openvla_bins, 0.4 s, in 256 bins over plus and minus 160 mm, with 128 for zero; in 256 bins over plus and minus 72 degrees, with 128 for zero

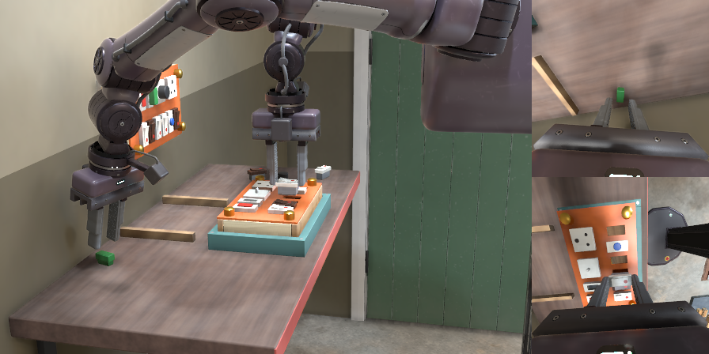R 38 2 1180, 3 96 28, 96 5 -26, 39. L -259 95 1070, -17 90 40, -56 25 -79, 29. Base. Camera 432, -3 -96 -28

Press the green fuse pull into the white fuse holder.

128 135 130 128 128 128 68 128 140 132 128 125 127 68 128 128 128
